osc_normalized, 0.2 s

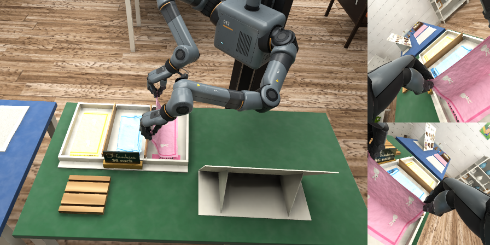R 572 -64 964, 5 -4 -100, 79 -61 7, 0, tips 17 38 124, 24 50 125, 6 48 125, -13 47 121. L 722 83 955, 3 -3 -100, -67 75 -5, 0, tips 16 -41 122, 24 -54 125, 6 -53 124, -13 -49 121. Base. Camera 1172 669 1825, -49 -46 -74, -71 70 4

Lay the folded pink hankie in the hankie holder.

[0.086, -0.088, -0.119, 0.031, 0.030, -0.001, 1.00, 0.000, 0.000, 0.000, 0.000, 0.000, 0.000, 0.000, 0.000, 0.000, 0.000, 0.000, 0.000, 0.076, -0.077, -0.122, 0.026, 0.032, 0.000, 1.00, 0.000, 0.000, 0.000, 0.000, 0.000, 0.000, 0.000, 0.000, 0.000, 0.000, 0.000, 0.000, 0.000, 0.000, 0.000]
